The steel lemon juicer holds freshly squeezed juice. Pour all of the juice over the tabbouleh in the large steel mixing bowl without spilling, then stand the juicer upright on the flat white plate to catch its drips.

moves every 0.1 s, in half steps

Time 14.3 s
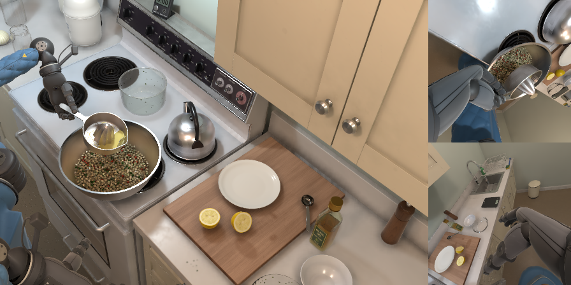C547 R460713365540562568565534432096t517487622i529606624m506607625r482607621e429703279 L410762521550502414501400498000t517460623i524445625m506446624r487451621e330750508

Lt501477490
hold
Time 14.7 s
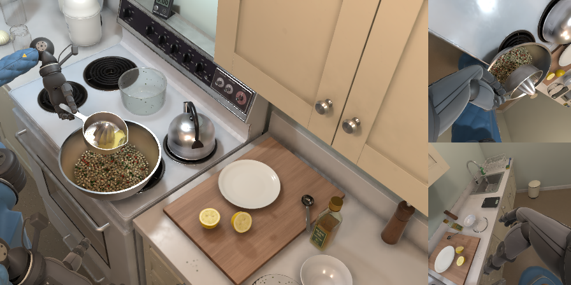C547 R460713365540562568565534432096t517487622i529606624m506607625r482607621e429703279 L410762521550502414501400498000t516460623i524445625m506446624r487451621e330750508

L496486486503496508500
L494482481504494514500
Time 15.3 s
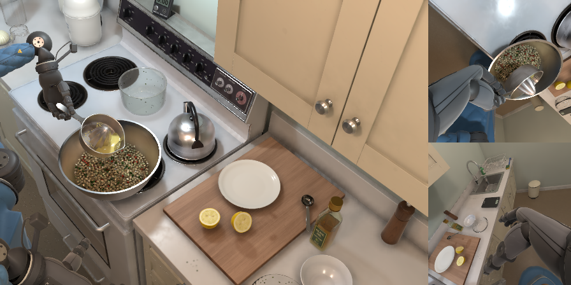C547 R460713365540562568565534432096t517487622i529606624m506607625r482607621e429703279 L410757514556520420524403493000t516460623i524445625m506446624r487451621e327740506

L503470463507486529500
L504472466506486528500
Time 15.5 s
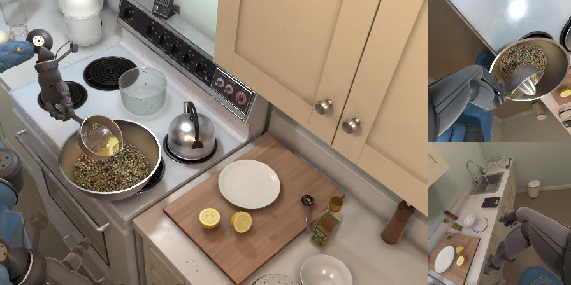C547 R460713365540562568565534432096t517487622i529606624m506607625r482607621e429703279 L411754510558529424536407491000t516460623i524445625m506446624r487451621e327734505

L507474470504486527500
L509476471503488524500
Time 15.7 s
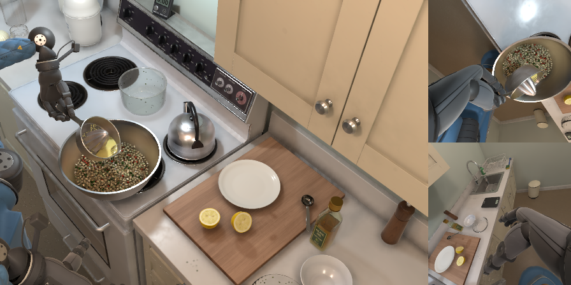C547 R460713365540562568565534432096t517487622i529606624m506607625r482607621e429703279 L412752507558537428547412492000t516460623i524445624m506446624r487451621e328728504

L508480472502488522500
L509482475500488521500
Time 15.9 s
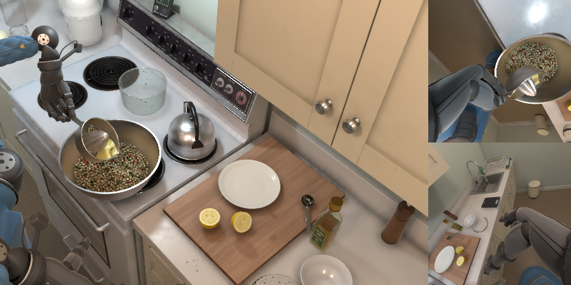C547 R460713365540562568565534432096t517487622i529606624m506607625r482607621e429703279 L413750504558543431555417493000t516460623i524445624m506446624r487451621e330723504

L509482478500488521500
L509484478500488521500
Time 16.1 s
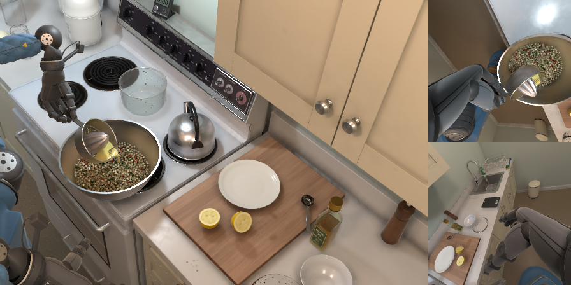C547 R460713365540562568565534432096t517487622i529606624m506607625r482607621e429703279 L414749502557549434562422496000t516460623i524445624m506446624r487451621e332719504

L509484478501488519500
L511484479501488519500
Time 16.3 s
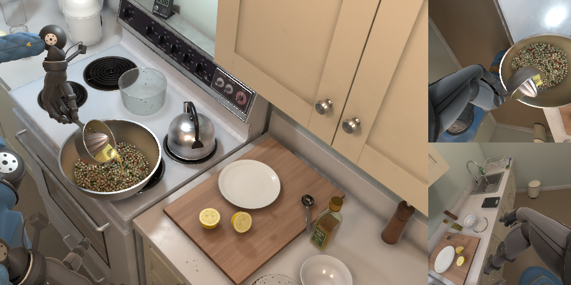C547 R460713365540562568565533432096t517487622i529606624m506607625r482607621e429703279 L416747500556553437568427499000t516460623i524445624m506446624r487451621e334715504

L513484480499488520500
L515484481499488520500
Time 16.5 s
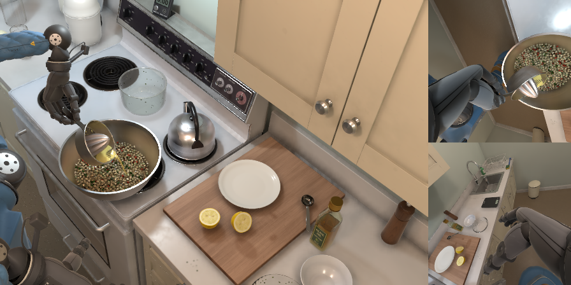C547 R460713365540562568565533432096t517487622i529606624m506607625r482607621e429703279 L417746498554558439574433502000t516460623i524445624m506446624r487451621e337711504

L514486482497488519500
L514488482497488519500t503478490m500507497
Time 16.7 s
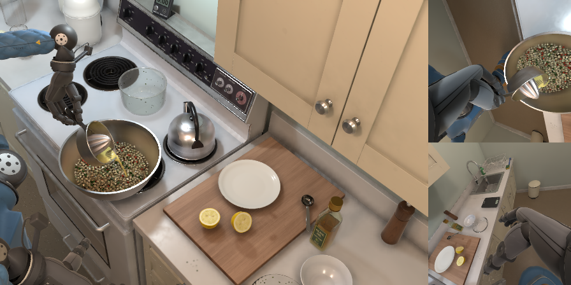C547 R460713365540562568565534432096t517487622i529606624m506607625r482607621e429703279 L419745496552562441579439506000t516460623i524446624m506445624r487451621e341707504

L515488485497488519500
L515488485497488519500
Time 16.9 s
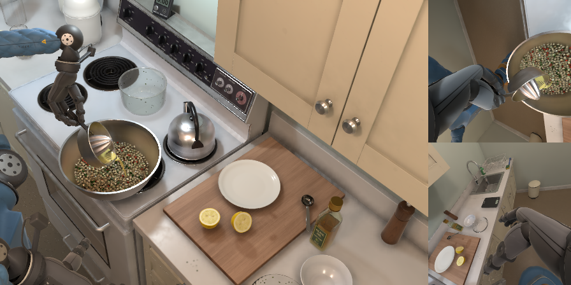C547 R460713365540562568565533432096t517487622i529606624m506607625r482607621e429703279 L421744495550565443583445511000t516460623i524446624m506445624r487451621e345704504

L516488486497486519500
L515488488497486519500
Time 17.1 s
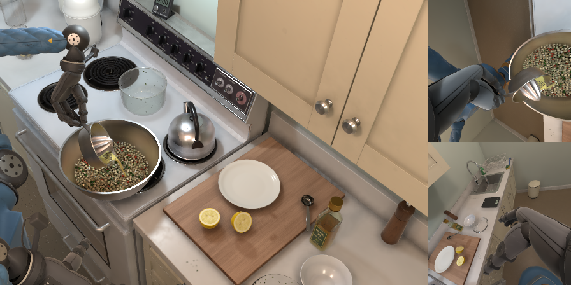C547 R460713365540562568565533432096t517487622i529606624m506607625r482607621e429703279 L423743494548568445586452516000t516460623i524446624m506445624r487451621e348701504

L515490488497488519500
L517490489494486520500
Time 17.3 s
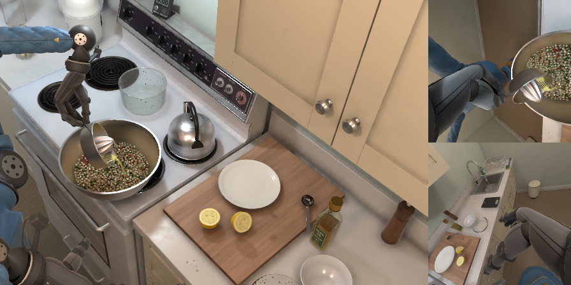C547 R460713365540562568565533432096t517487622i529606624m506607625r482607621e429703279 L425743493545571446589459521000t516459622i524446624m506445624r487451621e353698504

L518492491494486520500
L517492493493486517500
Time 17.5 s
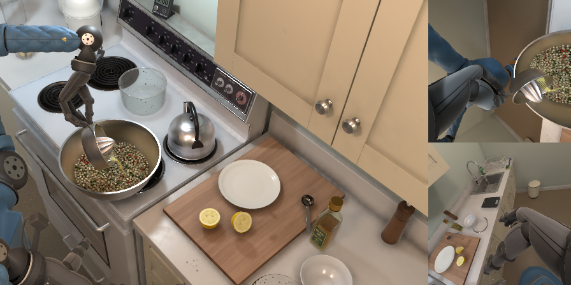C547 R460713365540562568565533432096t517487622i529606624m506607625r482607621e429703279 L427742492543573447590467527000t516459622i524446624m506445624r487451621e357696505

L517492493493486517500
L516492495493486517500
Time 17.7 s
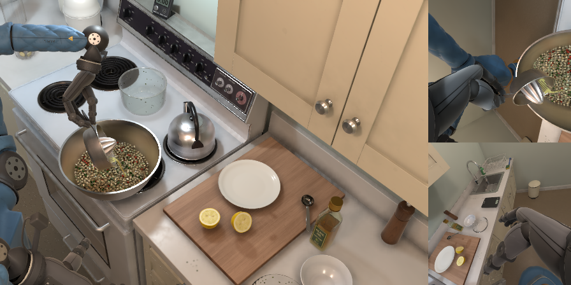C547 R460713365540562568565533432096t517487622i529606624m506607625r482607621e429703279 L430742491540575447591474532000t516459622i524446624m506445624r487451621e361695505

L516494495492486519500t504479491m500508496
L515494497492486519500
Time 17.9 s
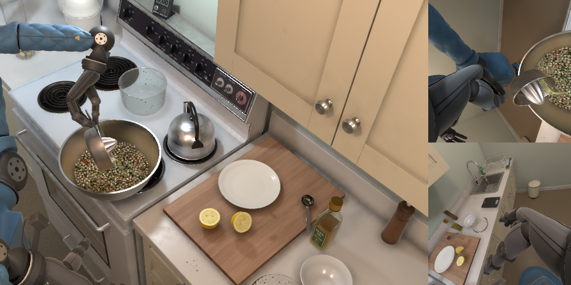C547 R460713365540562568565533432096t517487622i529606624m506607625r482607621e429703279 L432741491538576447591481538000t516459622i524446624m506445624r487451621e365694505

L516494499491486518500
L518494500491484518500
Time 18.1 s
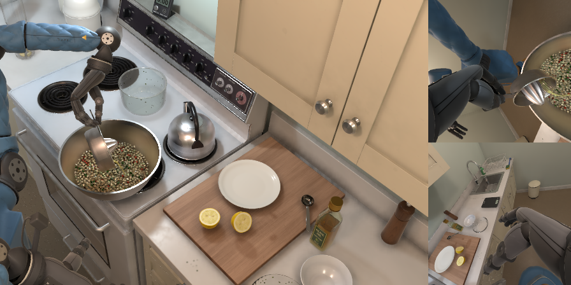C547 R460713365540562568565534432096t517487622i529606624m506607625r482607621e429703279 L434741491535577446590489543000t516459622i524446624m506445624r487451621e369693505

L517496502491482518500
L517496502488482519500
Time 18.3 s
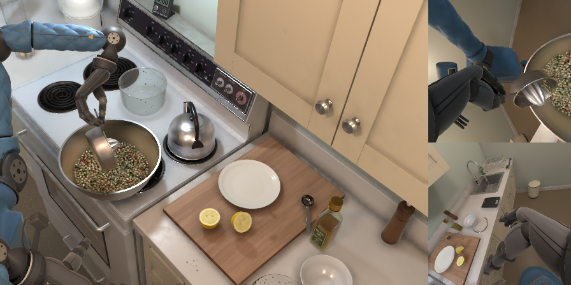C547 R460713365540562568565534432096t517487622i529606624m506607625r482607621e429703279 L436741492533577446587498550000t516459622i524446624m506445624r487451621e372693506

L518498505487482520500
L516498508487482520500m500509495
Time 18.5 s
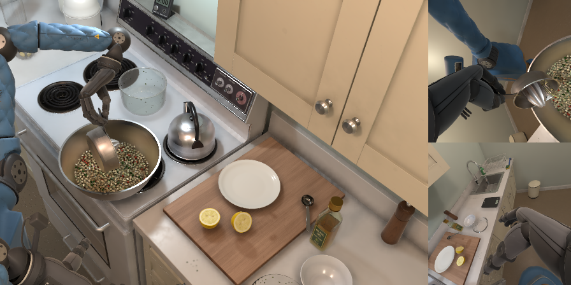C547 R460713365540562568565534432096t517487622i529606624m506607625r482607621e429703279 L438741492531577444583507555000t516459622i524446624m506445624r487451621e376693507

L513498509486482518500
L511498508487482516500
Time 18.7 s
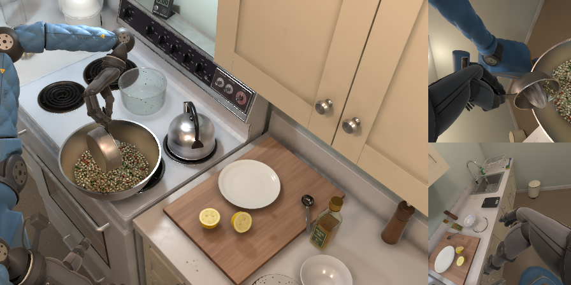C547 R460713365540562568565534432096t517487622i529606624m506607625r482607621e429703279 L440741494529576442578516560000t516459622i524446624m506445624r487451621e379694507

L510498507489484512500
L505498507491488509500
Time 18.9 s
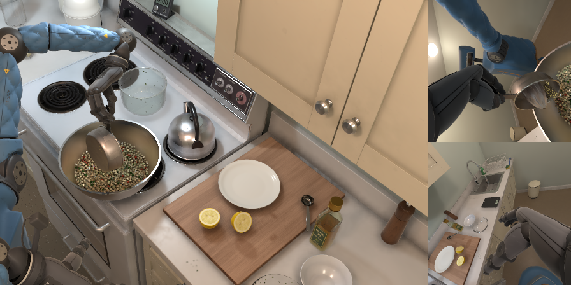C547 R460713365540562568565534432096t517487622i529606624m506607625r482607621e429703279 L441741495529575441573523564000t516459622i524446624m506445624r487451621e381695508

L502498505494492508500
L501498503495494506500
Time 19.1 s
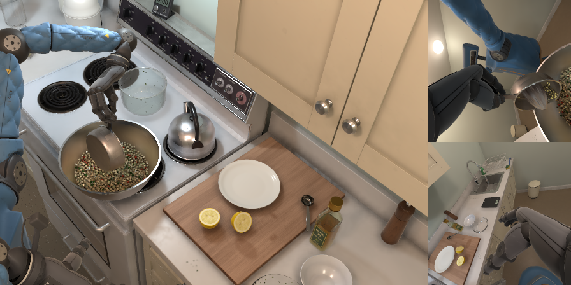C547 R460713365540562568565534432096t517487622i529606624m506607625r482607621e429703279 L442741496528574439570527566000t516459622i524446624m506445624r487451621e382696509

hold
hold
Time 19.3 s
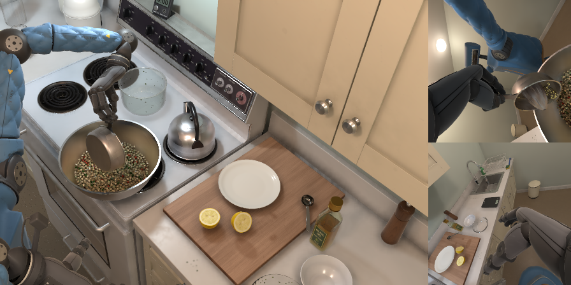C547 R460713365540562568565534432096t517487622i529606624m506607625r482607621e429703279 L442742496528574439569529567000t516459622i524446624m506445624r487451621e382696509

hold
hold
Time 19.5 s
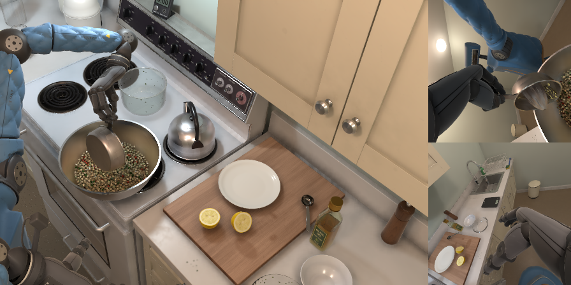C547 R460713365540562568565534432096t517487622i529606624m506607625r482607621e429703279 L442742496528574439569529567000t516459622i524446624m506445624r487451621e382696509

Lt505480491i499515493m500510494
hold
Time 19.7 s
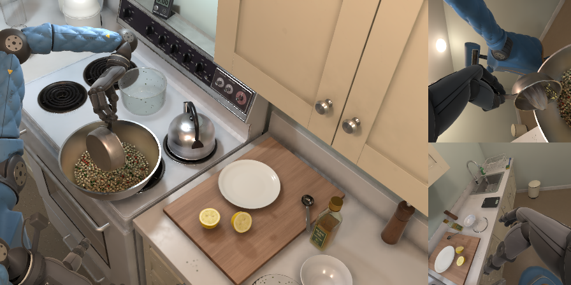C547 R460713365540562568565534432096t517487622i529606624m506607625r482607621e429703279 L442742496528574439569529567000t516459622i524446624m506445624r487451621e382696509

hold
hold
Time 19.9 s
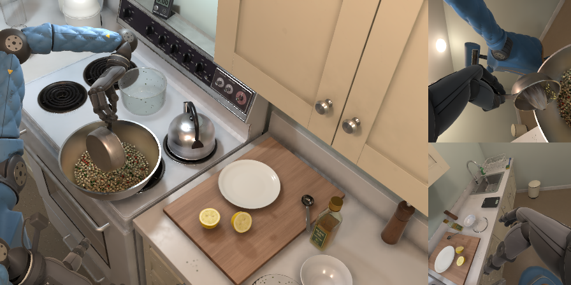C547 R460713365540562568565534432096t517487622i529606624m506607625r482607621e429703279 L442742496528574439569529567000t516459622i524446624m506445624r487451621e382696509

hold
hold
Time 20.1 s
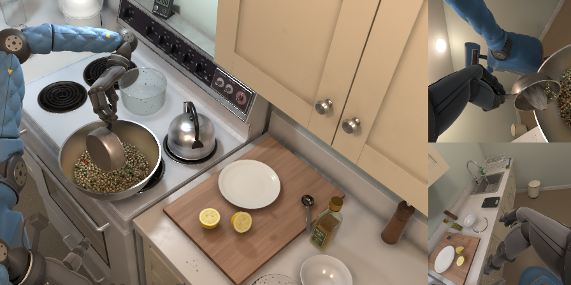C547 R460713365540562568565534432096t517487622i529606624m506607625r482607621e429703279 L442742496528574439569529567000t516459622i524446624m506445624r487451621e382696509

hold
L497496496
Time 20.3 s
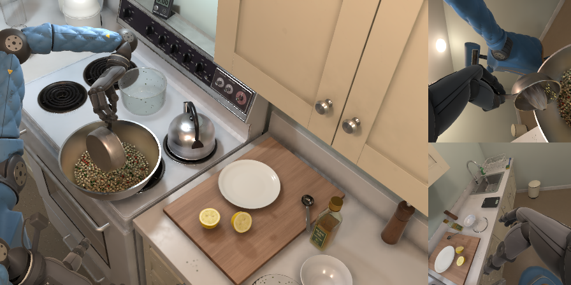C547 R460713365540562568565534432096t517487622i529606624m506607625r482607621e429703279 L442742496528574439569529567000t516459622i524446624m506445624r487451621e382696509

hold
hold
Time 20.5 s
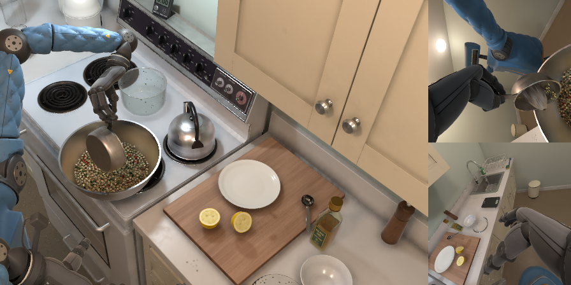C547 R460713365540562568565534432096t517487622i529606624m506607625r482607621e429703279 L442741496528574439569529567000t516459622i524446624m506445624r487451621e382696509

hold
L494496495503502499500
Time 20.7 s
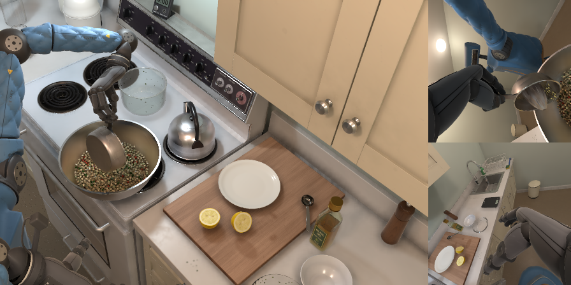C547 R460713365540562568565534432096t517487622i529606624m506607625r482607621e429703279 L442741496528574439569529567000t516459622i524446624m506445624r487451621e382696509

L492494494505504496500
L489492492506508492500
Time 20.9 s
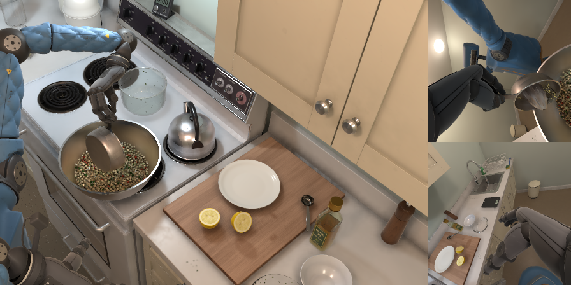C547 R460713365540562568565534432096t517487622i529606624m506607625r482607621e429703279 L442741495529575440570526566000t516459622i524446624m506445624r487451621e381695509

L483492489510512489500
L480490487513516484500
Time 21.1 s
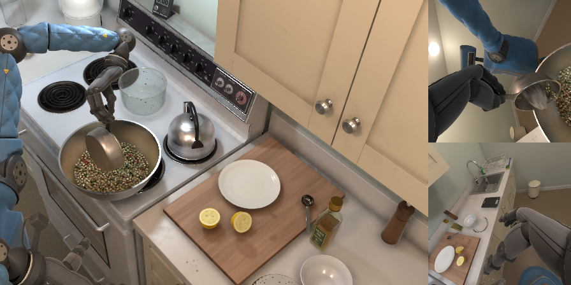C547 R460713365540562568565534432096t517487622i529606624m506607625r482607621e429703279 L440741494529576441574521564000t516459622i524446624m506445624r487451621e380694508

L475490487517518480500e464504504
L473490488519520476500e455508504
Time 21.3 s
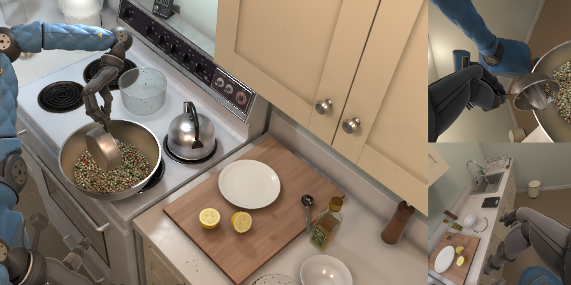C547 R460713365540562568565534432096t517487622i529606624m506607625r482607621e429703279 L438740493531577444580511559000t516459622i524446624m506445624r487451621e375695508

L470492489518520475500e457502496
L469492490516520474500e457500491
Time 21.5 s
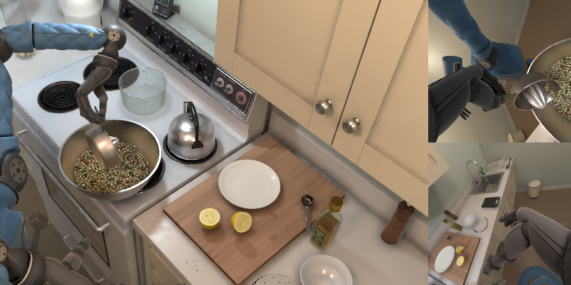C547 R460713365540562568565534432096t517487622i529606624m506607625r482607621e429703279 L435740492534578447585499553000t516459622i524446624m506445624r487451621e370695507

L470492493514520473500e455502492
L469494495515520472500e453508495
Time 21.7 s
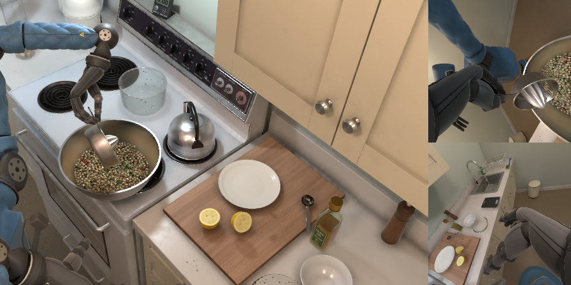C547 R460713365540562568565534432096t517487622i529606624m506607625r482607621e429703279 L432739492538577449588487546000t516459622i524446624m506445624r487451621e365695506

L470496498515520472500e450512496
L471498498513518471500
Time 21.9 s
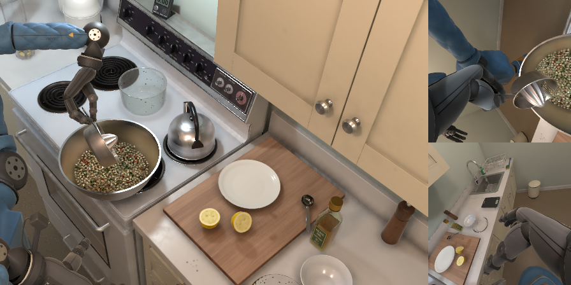C547 R460713365540562568565534432096t517487622i529606624m506607625r482607621e429703279 L429739492543575450589475538000t517459622i524446624m506445624r487451621e359697506

L473500499511518470500
L474502502511518470500
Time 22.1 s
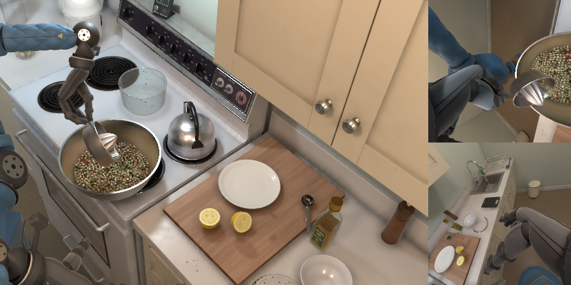C547 R460713365539562568565534432096t517487622i529606624m506607625r482607621e429703279 L427739492548572450588463531000t517459622i524446624m506445623r487451621e353699506

L477504506511516470500
L481506506510514469500
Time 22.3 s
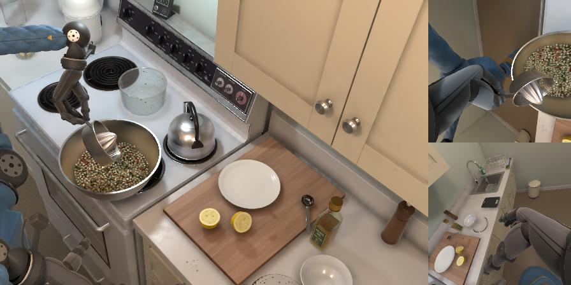C547 R460713365539562568565534432096t517487622i529606624m506607625r482607621e429703279 L425740493553568450584451524000t517459622i524446624m506445623r487451621e347703505

L483508507508514468500e454526489
L488510510508514468500e456528488
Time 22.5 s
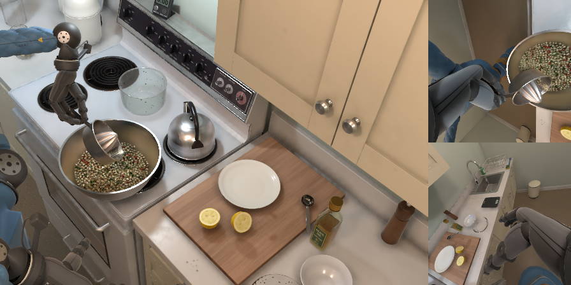C547 R460713365539562568565534432096t517487622i529606624m506607625r482607621e429703279 L423741493559563449579441518000t517460622i524446624m506446623r487451621e342706504

L493512510509514466500e461540497
L499516511507512465500e463548501
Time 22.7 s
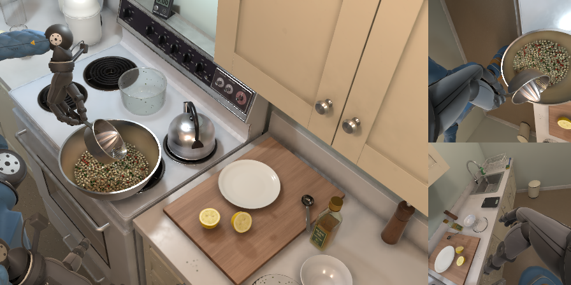C547 R460713365540562568565534432096t517487622i529606624m506607625r482607621e429703279 L423743495564556447571431511000t517460622i524446624m506446623r487451621e337711504

L505518512505510464500
L515520510505508464500
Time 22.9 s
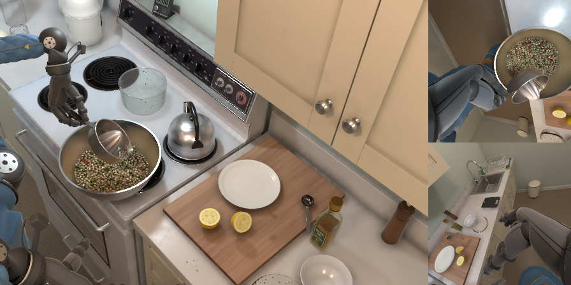C547 R460713365540562568565534432096t517487622i529606624m506607625r482607621e429703279 L424745496569548446561421507000t517460623i524446624m506446623r487451621e334717504

L524522510505506464500
L534526509503504463500
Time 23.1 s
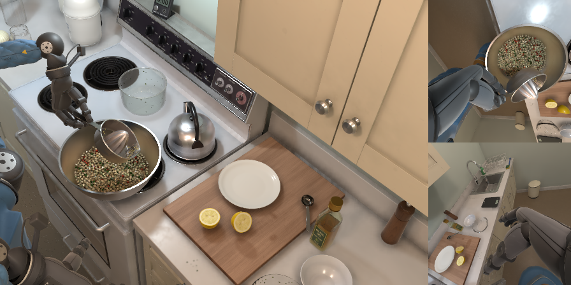C547 R460713365540562568565534432096t517487622i529606624m506607625r482607621e429703279 L427747497573540445550413504000t517460623i524446624m506447623r487451621e331722505

L545528505503502463500
L558532501503500463500
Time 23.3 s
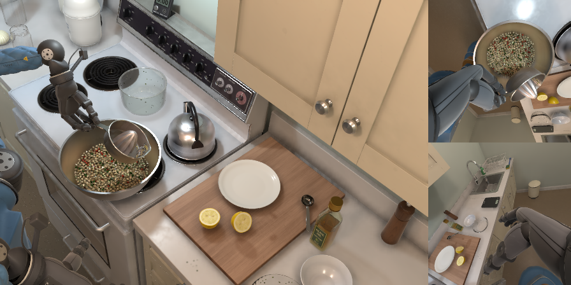C547 R460713365540562568565534432096t517487622i529606624m506607625r482607621e429703279 L432751498578529444537407503000t517460623i524446624m506447623r487451621e331728506

L572534497505498464500
L584534495505494464500
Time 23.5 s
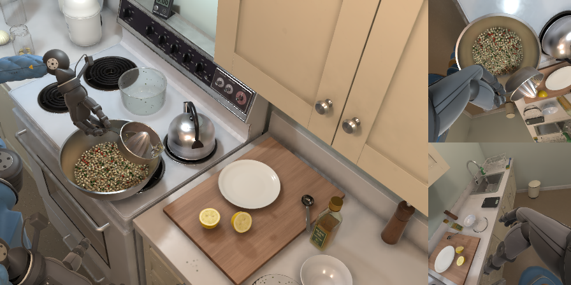C547 R460713365540562568565534432096t517487622i529606624m506607625r482607621e429703279 L441755498581520445524403501000t517460623i524446624m506447622r487451621e333732509

L593534490503490468500
L596530485503488472500
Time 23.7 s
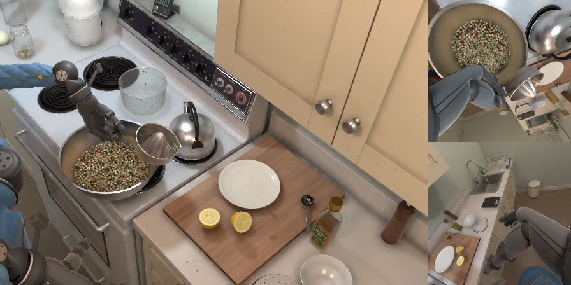C547 R460713365540562568565534432096t517487622i529606624m506607625r482607621e429703279 L451758498585510448512401501000t517460623i524446624m506447622r487451621e337735512

L597528483505486478500
L599526480504484480500
